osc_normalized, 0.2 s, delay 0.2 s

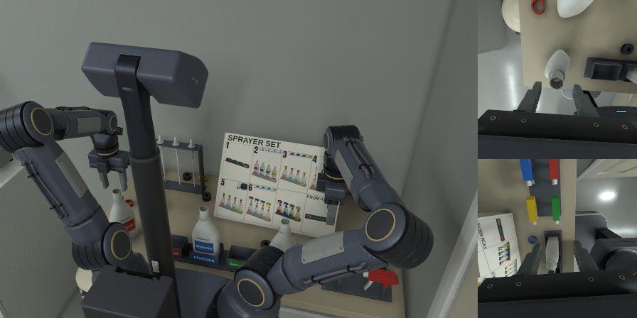R 298 -329 1136, 0 0 -100, -100 -4 0, 52. L 340 320 1075, 0 0 -100, -1 -100 0, 52. Base. Camera -577 -304 1891, 80 20 -57, 24 -97 -1

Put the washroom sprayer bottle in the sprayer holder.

[0.000, 0.000, 0.000, 0.000, 0.000, 0.000, 0.05, 0.000, 0.000, 0.000, 0.000, -0.006, -0.002, 0.05, 0.000, 0.000, 0.000]
